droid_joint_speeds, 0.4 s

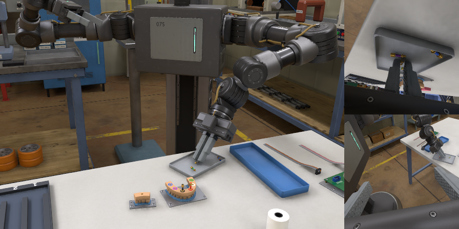R joints 76 64 -26 122 -65 51 -97, 378 -227 340, -8 90 -42, 99 13 10, 110. L joints 95 44 -111 108 -35 -26 -63, 633 211 20, 61 -30 -73, 44 90 0, 8. Torso joints 606. Camera 1464 377 480, -89 -26 -37, -28 96 0

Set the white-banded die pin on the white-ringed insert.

[0.00, 0.00, 0.00, 0.00, 0.00, 0.00, 0.00, 0.00, 0.00, 0.00, 0.00, 0.00, 0.01, -0.01, 0.00, 0.98, 0.000]
